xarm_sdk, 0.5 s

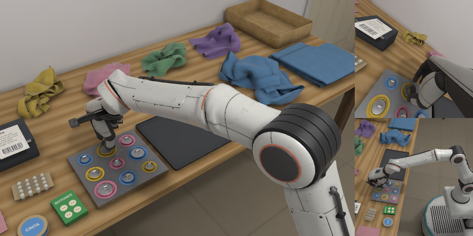R 770 -15 814, -1 0 -100, 95 -30 -1, 2, tips 24 49 158, 26 84 157, 9 61 105, -14 57 94, -30 56 85. Camera 138 383 1529, 50 -57 -65, -74 -67 2
arm.set_servo_cartesian([770.4, -14.6, 813.9, -179.4, -0.1, 72.5])
arm.set_gripper_position(13)
arm.move_thumb(24.5, 49.4, 157.9)
arm.move_index(25.5, 84.0, 156.9)
arm.move_middle(8.7, 61.5, 105.0)
arm.move_ring(-14.2, 56.7, 94.0)
arm.move_little(-30.2, 55.7, 84.9)

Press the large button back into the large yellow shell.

arm.set_servo_cartesian([772.5, -13.1, 829.2, -179.5, -0.1, 72.6])
arm.set_gripper_position(18)
arm.move_thumb(25.0, 48.8, 155.6)
arm.move_index(25.5, 83.6, 156.7)
arm.move_middle(8.6, 61.7, 105.4)
arm.move_ring(-14.3, 57.2, 93.6)
arm.move_little(-29.8, 55.8, 85.1)
